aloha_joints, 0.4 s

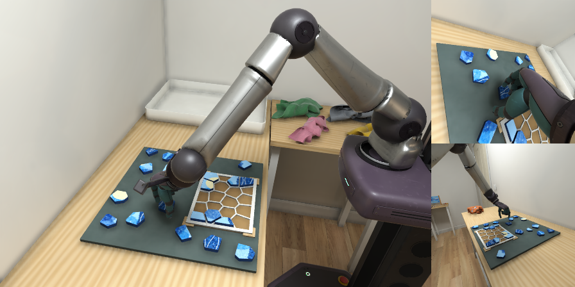R joints -12 57 21 83 106 -54 -60, 620 153 67, 0 -1 -100, 71 -71 1, 34, tips 15 13 125, 15 80 125, 6 43 74, -10 40 66, -21 39 59. Torso joints 723. Base. Camera 401 736 659, 12 -84 -53, -98 -18 5
[-0.203, 1.003, 0.366, 1.455, 1.846, -0.945, -1.042, 0.35, 0.015, 0.013, 0.125, 0.015, 0.080, 0.125, 0.006, 0.043, 0.074, -0.010, 0.040, 0.066, -0.021, 0.039, 0.059, 0.723, 0.000, 0.000, 0.000]

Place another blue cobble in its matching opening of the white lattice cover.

[-0.133, 1.117, 0.388, 1.296, 1.674, -0.678, -1.396, 0.36, 0.015, 0.012, 0.125, 0.015, 0.080, 0.125, 0.006, 0.043, 0.074, -0.010, 0.040, 0.065, -0.021, 0.039, 0.059, 0.723, 0.000, 0.000, 0.000]
